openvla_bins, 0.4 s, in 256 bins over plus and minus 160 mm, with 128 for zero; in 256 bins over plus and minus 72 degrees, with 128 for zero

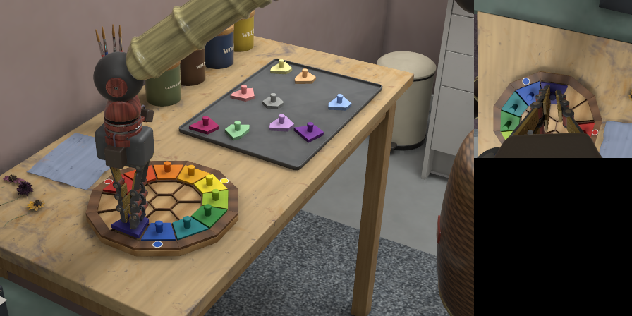R -195 101 1378, 0 85 53, -95 -17 27, 12. Base. Camera 1721, 0 -85 -53

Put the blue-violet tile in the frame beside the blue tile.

128 133 131 128 128 128 0 128 128 128
